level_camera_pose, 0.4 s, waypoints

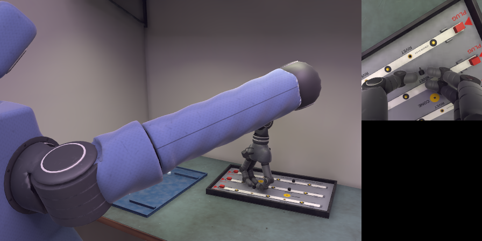R 270 620 1285, -9 99 -5, -48 0 88, 15, tips 0 -20 158, 15 18 160, -15 18 160. Base. Camera 635, -1 26 97, 100 3 0
R567655571491599495452500588015t500500500i500500500m500500500 B500500500

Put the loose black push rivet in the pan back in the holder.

R567655571491599495452500588006t500505500i500495500m500495500
